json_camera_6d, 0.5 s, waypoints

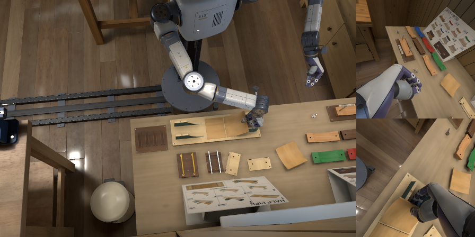R 349 15 1555, -56 37 74, 82 18 54, 6, tips 14 36 124, 24 57 125, 6 58 124, -10 43 56, -22 42 51. L 648 -171 1487, -36 87 33, -91 -25 -33, 0, tips 15 -43 124, 24 -51 126, 6 -51 125, -10 -41 61, -21 -40 55. Base. Camera 1528, 1 -35 -94
{"right": {"position": [0.349, 0.015, 1.555], "rotation": [-0.063, -0.913, 0.404, 0.824, 0.181, 0.537], "gripper": 0.006, "thumb": [0.014, 0.036, 0.124], "index": [0.024, 0.057, 0.125], "middle": [0.006, 0.058, 0.124], "ring": [-0.010, 0.043, 0.056], "little": [-0.022, 0.042, 0.051]}, "left": {"position": [0.648, -0.171, 1.487], "rotation": [0.205, 0.420, -0.884, -0.909, -0.254, -0.331], "gripper": 0.000, "thumb": [0.015, -0.043, 0.124], "index": [0.024, -0.051, 0.126], "middle": [0.006, -0.051, 0.125], "ring": [-0.010, -0.041, 0.061], "little": [-0.021, -0.040, 0.055]}, "base": [0.000, 0.000, 0.000]}

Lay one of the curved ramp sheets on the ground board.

{"right": {"position": [0.348, 0.017, 1.559], "rotation": [-0.064, -0.911, 0.408, 0.802, 0.197, 0.564], "gripper": 0.000, "thumb": [0.015, 0.037, 0.124], "index": [0.024, 0.056, 0.125], "middle": [0.006, 0.058, 0.124], "ring": [-0.010, 0.043, 0.056], "little": [-0.022, 0.042, 0.051]}, "left": {"position": [0.648, -0.171, 1.487], "rotation": [0.205, 0.420, -0.884, -0.909, -0.254, -0.331], "gripper": 0.000, "thumb": [0.015, -0.046, 0.123], "index": [0.023, -0.049, 0.125], "middle": [0.006, -0.049, 0.125], "ring": [-0.010, -0.041, 0.061], "little": [-0.021, -0.040, 0.055]}, "base": [0.000, 0.000, 0.000]}
